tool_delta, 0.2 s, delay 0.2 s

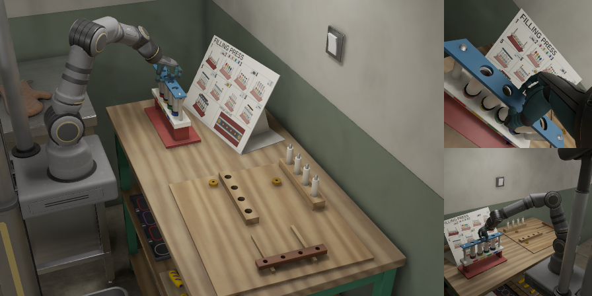R -188 901 1847, -1 100 3, 93 0 36, 23, tips 13 15 91, 14 62 92, 5 38 52. Base. Camera 1085, 0 54 84, 100 0 0

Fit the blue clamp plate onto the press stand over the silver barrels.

R499500506500500500485t501514496i502486495m500500500 B500500500
